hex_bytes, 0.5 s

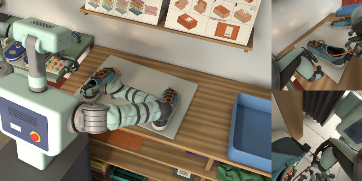R -226 999 1039, -65 22 73, -74 4 -67, 0, tips 14 30 91, 16 45 92, 6 38 52. L -295 986 1136, 17 88 -44, -76 -17 -63, 6, tips 15 -26 91, 15 -53 92, 5 -37 62. Base. Camera 1123, 4 70 72, 100 -5 0

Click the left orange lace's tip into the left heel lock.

7BA814800800800800FFF7F879384A7E8855847800800800800800800800800800ECA800800800800800800800800800800800800
